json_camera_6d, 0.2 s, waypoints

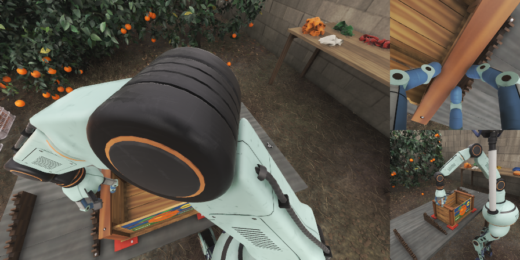R -308 209 507, 0 61 79, -95 26 -19, 37, tips 0 -30 147, 20 14 146, -21 14 146. Base. Head -18 52. Camera 721, 0 -62 -79
{"arm": {"position": [-0.308, 0.209, 0.507], "rotation": [0.322, 0.751, -0.576, -0.947, 0.258, -0.193], "gripper": 0.037, "thumb": [0.000, -0.030, 0.147], "index": [0.020, 0.014, 0.146], "middle": [-0.021, 0.014, 0.146]}, "base": [0.000, 0.000, 0.000], "head": [-0.322, 0.905]}

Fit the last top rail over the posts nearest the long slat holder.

{"arm": {"position": [-0.308, 0.214, 0.513], "rotation": [0.322, 0.751, -0.576, -0.947, 0.259, -0.192], "gripper": 0.022, "thumb": [0.000, -0.022, 0.144], "index": [0.017, 0.008, 0.145], "middle": [-0.019, 0.009, 0.145]}, "base": [0.000, 0.000, 0.000], "head": [-0.321, 0.905]}
